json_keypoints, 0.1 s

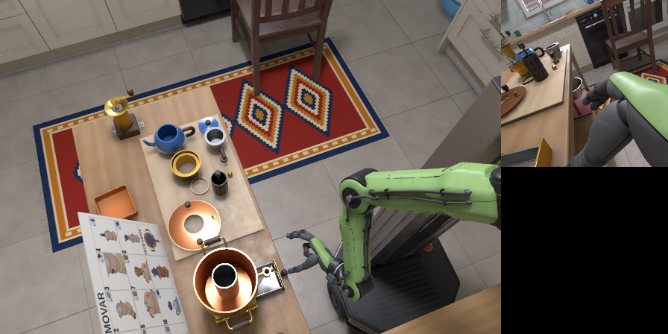R -83 -481 23, -26 -77 -58, -95 31 0, 90, tips 14 -6 124, 24 99 125, 6 100 126, -10 40 66. Camera 201 -674 1249, -43 11 -89, 27 96 -1
{"arm": {"points": [-52.0, -387.9, 92.2, -30.6, -498.1, 22.6, -135.2, -463.3, 22.7], "thumb": [14.4, -5.7, 124.3], "index": [23.6, 99.3, 125.3], "middle": [6.4, 99.8, 125.6], "ring": [-10.0, 40.1, 66.0]}}

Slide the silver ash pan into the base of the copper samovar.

{"arm": {"points": [-52.8, -405.1, 92.5, -28.3, -515.3, 23.8, -133.9, -483.3, 23.4], "thumb": [14.5, -5.8, 124.3], "index": [23.5, 99.0, 125.3], "middle": [6.4, 100.1, 125.6], "ring": [-9.9, 40.6, 65.1]}}
